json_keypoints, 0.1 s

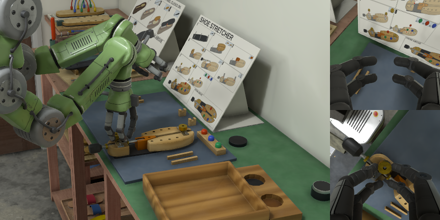R 393 -39 67, 0 0 -100, 75 66 0, 22, tips 19 -19 147, 18 19 147, -18 12 145, -18 -11 144. L 609 207 138, 61 26 -74, 40 -92 0, 28, tips 18 22 130, 18 -21 130, -18 -22 131, -18 22 131. Base. Camera -99 -1367 816, 39 82 -43, 91 -42 2
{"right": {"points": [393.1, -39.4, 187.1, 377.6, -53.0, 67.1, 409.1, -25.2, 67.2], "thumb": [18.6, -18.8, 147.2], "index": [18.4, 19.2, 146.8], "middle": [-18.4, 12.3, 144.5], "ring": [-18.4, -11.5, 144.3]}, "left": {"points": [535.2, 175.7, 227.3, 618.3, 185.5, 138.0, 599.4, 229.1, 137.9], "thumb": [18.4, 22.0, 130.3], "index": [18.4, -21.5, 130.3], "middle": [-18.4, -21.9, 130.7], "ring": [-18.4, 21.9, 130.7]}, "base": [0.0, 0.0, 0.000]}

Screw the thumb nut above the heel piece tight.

{"right": {"points": [393.2, -39.2, 186.8, 377.6, -52.9, 66.7, 409.3, -24.9, 66.8], "thumb": [18.1, -19.3, 146.8], "index": [18.4, 20.1, 146.7], "middle": [-18.4, 9.3, 143.6], "ring": [-18.4, -8.0, 143.3]}, "left": {"points": [535.2, 176.0, 227.3, 618.3, 185.6, 138.0, 599.4, 229.4, 137.9], "index": [18.4, -21.7, 130.4], "middle": [-18.4, -22.2, 130.8], "ring": [-18.4, 21.5, 130.8]}, "base": [0.0, -0.1, 0.000]}
